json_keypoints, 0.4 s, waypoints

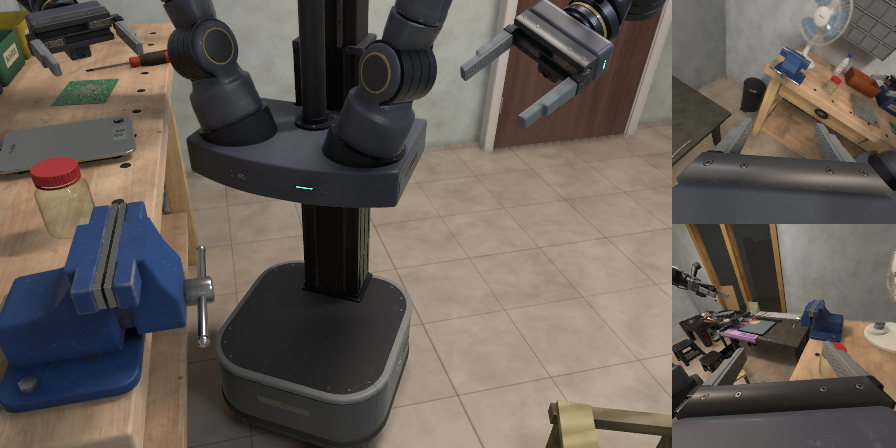R 381 -169 1074, 49 84 -23, 86 -51 -4, 110. L 353 396 1076, 63 -62 -46, -55 -78 30, 90. Camera 1009 428 1316, -78 -28 -56, -34 94 -1
{"right": {"points": [322.6, -270.3, 1101.1, 325.1, -136.1, 1076.7, 437.0, -202.2, 1071.2]}, "left": {"points": [278.1, 471.3, 1132.2, 322.9, 353.6, 1092.8, 383.8, 439.1, 1060.1]}}

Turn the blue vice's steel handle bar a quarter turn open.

{"right": {"points": [322.7, -270.5, 1101.4, 325.2, -136.3, 1077.1, 437.0, -202.3, 1071.6]}, "left": {"points": [336.8, 406.5, 1108.6, 358.5, 297.1, 1038.0, 444.3, 365.7, 1043.7]}}
